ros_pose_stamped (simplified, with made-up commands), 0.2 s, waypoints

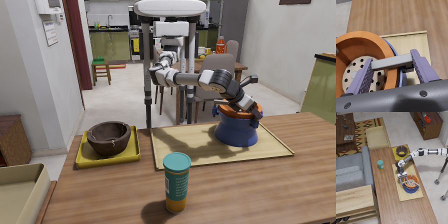R 857 230 171, -16 74 -65, 98 18 -3, 62. Camera 1551 -208 533, -89 12 -44, 14 99 0
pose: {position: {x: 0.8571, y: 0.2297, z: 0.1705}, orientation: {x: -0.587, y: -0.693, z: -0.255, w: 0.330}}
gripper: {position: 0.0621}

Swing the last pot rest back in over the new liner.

pose: {position: {x: 0.8571, y: 0.2299, z: 0.1706}, orientation: {x: -0.589, y: -0.694, z: -0.252, w: 0.328}}
gripper: {position: 0.0831}
